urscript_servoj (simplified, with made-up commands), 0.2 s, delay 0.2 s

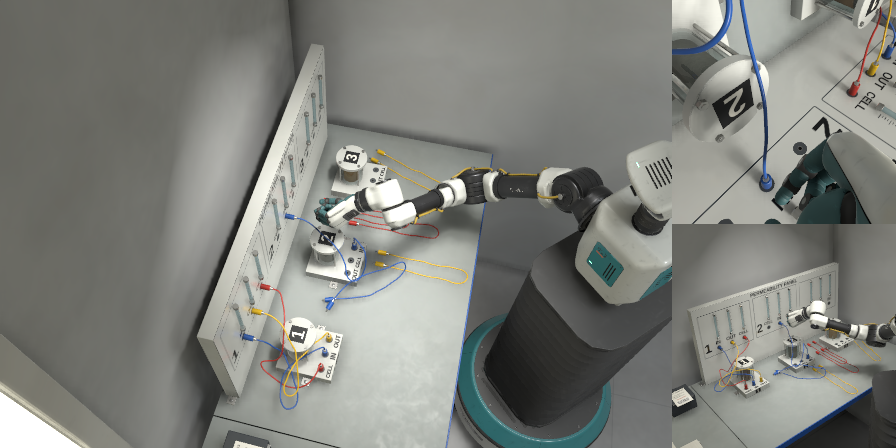R joints 19 47 98 12 -63 -56, 535 -596 232, 30 -89 -34, 82 43 -39, 5, tips 15 33 123, 16 62 124, 6 44 73, -10 40 65, -22 39 59. Torso joints 312. Base. Camera 1001 314 1762, -26 -46 -85, -86 51 -1
servoj([0.3243, 0.8270, 1.7140, 0.2169, -1.0949, -0.9847])
rq_move(241)
set_thumb([0.015, 0.033, 0.123])
set_index([0.016, 0.062, 0.124])
set_middle([0.006, 0.044, 0.073])
set_ring([-0.010, 0.040, 0.065])
set_little([-0.022, 0.039, 0.059])
set_torso([0.312])
set_base([0.000, 0.000, 0.0000])

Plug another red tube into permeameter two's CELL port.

servoj([0.2557, 0.8247, 1.7579, -0.0861, -1.3947, -0.5977])
rq_move(221)
set_thumb([0.015, 0.027, 0.124])
set_index([0.015, 0.066, 0.125])
set_middle([0.006, 0.044, 0.075])
set_ring([-0.010, 0.040, 0.066])
set_little([-0.021, 0.040, 0.059])
set_base([0.000, 0.000, -0.0001])
